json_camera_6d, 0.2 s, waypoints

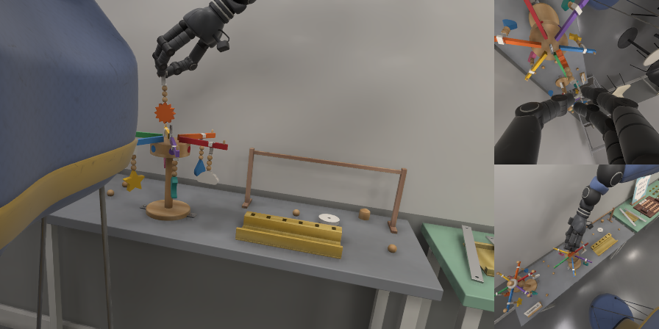R -199 -236 891, -73 64 23, -42 -15 -90, 2, tips 0 -14 176, 15 16 179, -15 6 176. Base. Camera 404, 9 -96 -26
{"arm": {"position": [-0.199, -0.236, 0.891], "rotation": [0.542, 0.751, -0.378, -0.417, -0.150, -0.896], "gripper": 0.002, "thumb": [0.000, -0.014, 0.176], "index": [0.015, 0.016, 0.179], "middle": [-0.015, 0.006, 0.176]}, "base": [0.000, 0.000, 0.000]}

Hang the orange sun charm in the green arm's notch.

{"arm": {"position": [-0.252, -0.215, 0.898], "rotation": [0.537, 0.755, -0.376, -0.417, -0.150, -0.897], "gripper": 0.000, "thumb": [0.000, -0.007, 0.174], "index": [0.015, 0.008, 0.175], "middle": [-0.015, 0.005, 0.176]}, "base": [0.000, 0.000, 0.000]}
